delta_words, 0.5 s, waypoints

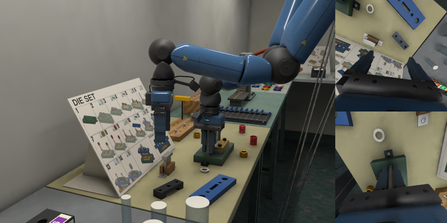R 139 402 1072, 0 100 0, -92 0 40, 15. L -14 287 896, 0 100 0, -12 0 -99, 94. Base. Camera 450, 0 25 97, 100 0 0

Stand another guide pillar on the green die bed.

R down 20 away 1 tipaway 0 open 15 L left 3 down 1 near 1 tipaway 0 B500500500
